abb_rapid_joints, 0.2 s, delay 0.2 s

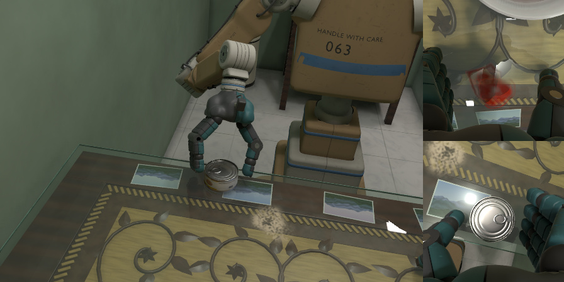R joints 10 39 137 -147 100 -77, 487 -311 53, 56 1 -83, 25 -96 15, 104, tips 0 -66 181, 43 64 184, 14 64 184, -14 64 184, -43 64 184. L joints 57 17 65 19 -116 100, 665 242 30, 0 0 -100, 0 -100 0, 156, tips 0 97 180, 43 -93 183, 14 -93 183, -14 -93 183, -43 -93 183. Torso joints 376. Camera 1328 -220 724, -81 -12 -58, -18 98 5
T_ROB_R: MoveAbsJ [10.0,38.6,136.5,-147.1,100.1,-77.5], vmax, fine, tool0;
T_ROB_R: g_MoveTo 103.8;
T_ROB_R: Set_thumb [0.0,-65.6,180.7];
T_ROB_R: Set_index [42.7,63.9,183.7];
T_ROB_R: Set_middle [14.2,63.9,183.7];
T_ROB_R: Set_ring [-14.2,63.9,183.7];
T_ROB_R: Set_little [-42.7,63.9,183.7];
T_ROB_L: MoveAbsJ [56.6,16.8,65.4,18.9,-116.1,100.2], vmax, fine, tool0;
T_ROB_L: g_MoveTo 156.4;
T_ROB_L: Set_thumb [0.0,96.6,180.2];
T_ROB_L: Set_index [42.7,-93.4,183.4];
T_ROB_L: Set_middle [14.2,-93.4,183.4];
T_ROB_L: Set_ring [-14.2,-93.4,183.4];
T_ROB_L: Set_little [-42.7,-93.4,183.4];
Set_torso [376.0];

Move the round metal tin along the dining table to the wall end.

T_ROB_R: MoveAbsJ [9.2,38.4,136.1,-147.4,99.2,-78.0], vmax, fine, tool0;
T_ROB_R: g_MoveTo 101.8;
T_ROB_R: Set_thumb [0.0,-65.8,180.8];
T_ROB_R: Set_index [42.7,62.2,183.9];
T_ROB_R: Set_middle [14.2,62.2,183.9];
T_ROB_R: Set_ring [-14.2,62.2,183.9];
T_ROB_R: Set_little [-42.7,62.2,183.9];
T_ROB_L: MoveAbsJ [56.6,16.7,65.4,18.8,-116.1,100.2], vmax, fine, tool0;
